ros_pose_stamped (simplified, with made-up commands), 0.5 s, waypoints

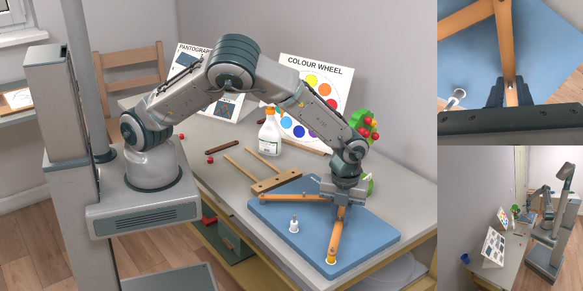R 504 -266 61, 0 0 -100, 81 -58 0, 20. Camera 2 -1087 852, 19 83 -52, 97 -25 -4
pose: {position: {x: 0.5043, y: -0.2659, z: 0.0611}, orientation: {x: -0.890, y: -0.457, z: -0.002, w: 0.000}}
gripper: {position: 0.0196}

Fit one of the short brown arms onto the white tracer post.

pose: {position: {x: 0.5043, y: -0.2661, z: 0.0687}, orientation: {x: -0.889, y: -0.457, z: 0.000, w: 0.000}}
gripper: {position: 0.0396}
